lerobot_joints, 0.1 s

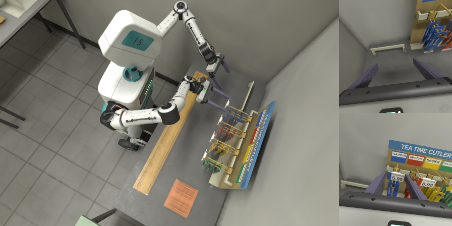R joints 117 -12 -116 92 41 -88 119, 590 90 295, 98 -7 -20, -7 -100 2, 73. L joints 125 70 -122 121 65 -53 53, 556 303 215, 70 -8 -71, -11 -99 0, 128. Torso joints 297. Base. Camera 385 -461 1311, -7 35 -93, 94 34 5
{"right_j1.pos": 116.8, "right_j2.pos": -12.5, "right_j3.pos": -116.3, "right_j4.pos": 91.8, "right_j5.pos": 41.4, "right_j6.pos": -87.8, "right_j7.pos": 118.5, "right_grip.pos": 57, "left_j1.pos": 124.5, "left_j2.pos": 70.4, "left_j3.pos": -122.3, "left_j4.pos": 120.6, "left_j5.pos": 65.0, "left_j6.pos": -52.9, "left_j7.pos": 53.2, "left_grip.pos": 100, "t1.pos": 297.0, "forward.pos": 0.0, "left.pos": 0.0, "turn_left.pos": 0.0}

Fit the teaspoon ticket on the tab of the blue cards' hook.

{"right_j1.pos": 116.9, "right_j2.pos": -12.5, "right_j3.pos": -116.2, "right_j4.pos": 92.2, "right_j5.pos": 41.5, "right_j6.pos": -88.2, "right_j7.pos": 118.7, "right_grip.pos": 57, "left_j1.pos": 124.5, "left_j2.pos": 70.5, "left_j3.pos": -122.3, "left_j4.pos": 120.6, "left_j5.pos": 65.0, "left_j6.pos": -52.9, "left_j7.pos": 53.2, "left_grip.pos": 100, "t1.pos": 297.0, "forward.pos": 0.0, "left.pos": 0.0, "turn_left.pos": 0.0}
